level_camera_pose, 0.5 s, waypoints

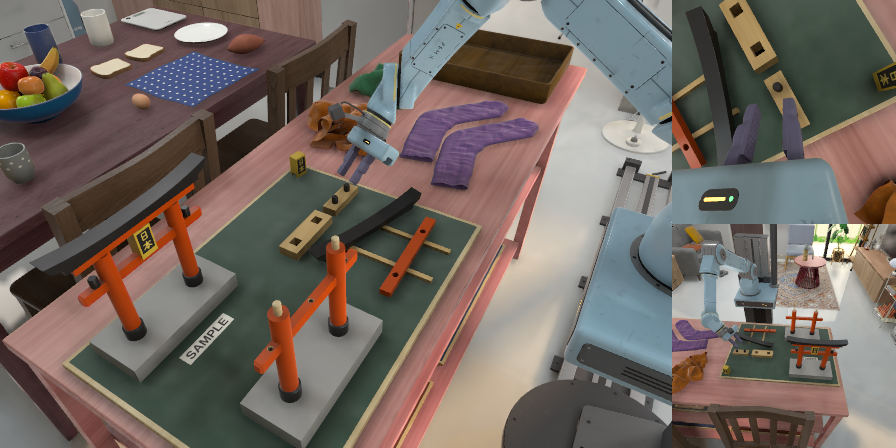R 4 577 817, -55 71 -44, -62 1 78, 27. Base. Camera 660, -2 66 75, 100 3 0
R501644454445571456438501578027 B500500500

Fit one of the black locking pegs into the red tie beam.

R498650452444571456439501579027
